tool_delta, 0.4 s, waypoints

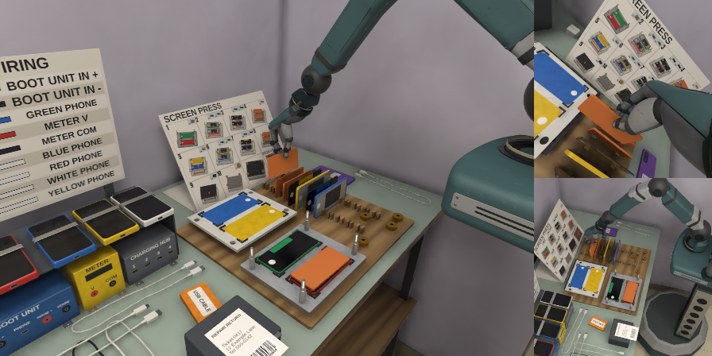R 50 401 933, 9 99 -10, -73 13 67, 1, tips 15 39 125, 24 54 125, 6 55 125. Base. Camera 563, 0 46 89, 100 -1 0

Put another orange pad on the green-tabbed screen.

R621406511543503499499t501511496i499494498m500496498 B500500500
